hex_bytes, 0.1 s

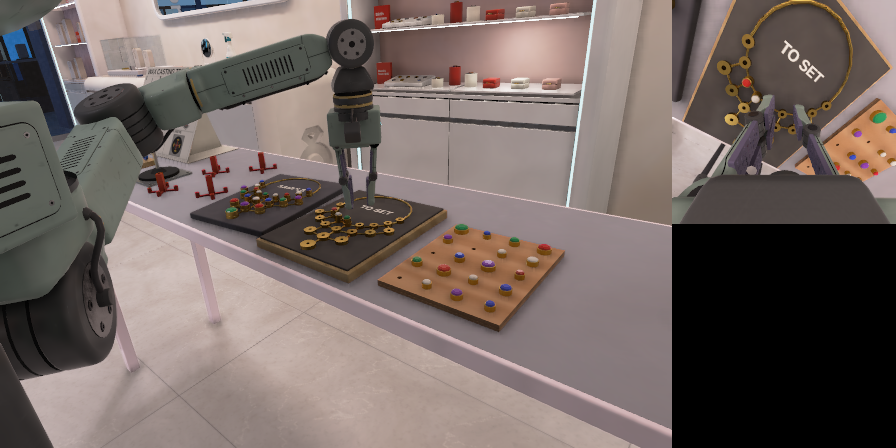R 18 272 733, 0 100 0, 100 0 -8, 24. Base. Camera 346, -3 40 91, 100 9 0

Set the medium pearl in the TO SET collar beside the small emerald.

76F8F37FF800802813C8F800800800
